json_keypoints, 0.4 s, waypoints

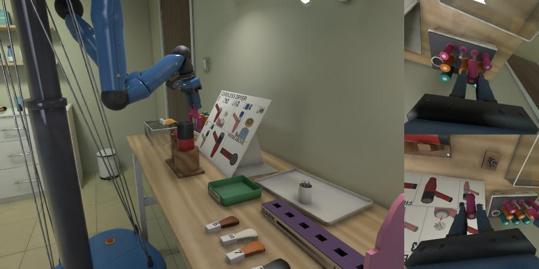R 406 -241 212, 28 -1 -96, 9 100 1, 24. L 580 -14 178, 27 -5 -96, 19 98 0, 24. Base. Camera -320 -1076 377, 65 72 -26, 73 -68 -3
{"right": {"points": [372.0, -239.2, 326.7, 404.2, -262.8, 211.5, 408.1, -219.0, 212.0]}, "left": {"points": [548.1, -8.3, 293.2, 584.2, 7.6, 177.7, 576.0, -35.8, 177.6]}, "base": [0.0, 0.0, 0.000]}

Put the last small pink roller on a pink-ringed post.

{"right": {"points": [371.8, -238.6, 327.1, 404.2, -260.2, 211.8, 407.7, -220.4, 212.3]}, "left": {"points": [551.6, -6.3, 284.1, 588.0, 7.6, 168.8, 580.4, -31.8, 168.7]}, "base": [0.1, 0.1, 0.000]}
